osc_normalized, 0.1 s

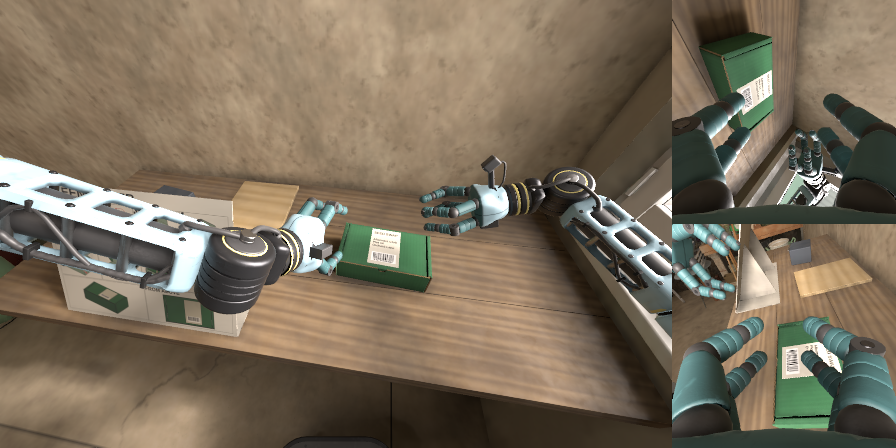R 511 -191 218, 13 93 -34, 95 -21 -21, 34, tips 19 -25 131, 19 25 132, -19 25 131, -19 -25 131. L 444 10 229, 73 -42 -53, 55 -10 83, 69, tips 18 43 131, 19 -43 131, -19 -42 131, -19 42 131. Base. Head 0 45. Camera 135 -1 562, 70 0 -71, 0 -100 0

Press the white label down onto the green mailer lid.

[0.000, 0.000, 0.000, 0.000, 0.000, 0.000, 0.39, 0.000, 0.000, 0.000, 0.000, 0.000, 0.000, 0.000, 0.000, 0.000, 0.000, 0.000, 0.000, 0.000, 0.000, 0.000, 0.000, 0.000, 0.000, -0.25, 0.000, 0.000, 0.000, 0.000, 0.000, 0.000, 0.000, 0.000, 0.000, 0.000, 0.000, 0.000, 0.000, 0.000, 0.000, 0.000, 0.000]
